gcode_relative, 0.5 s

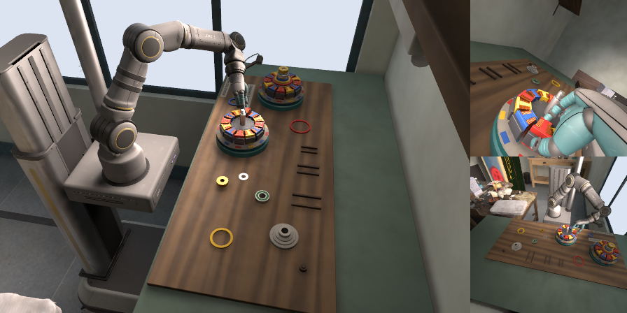R 409 203 95, 30 -23 -93, -1 -97 24, 17, tips 13 19 104, 13 59 105, 6 38 53. Base. Camera 545 -699 765, -13 71 -69, 98 18 0

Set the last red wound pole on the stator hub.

G91 G1 X0.1 Y0.3 Z-5.3 A0.0 B0.0 C0.0 S1.7
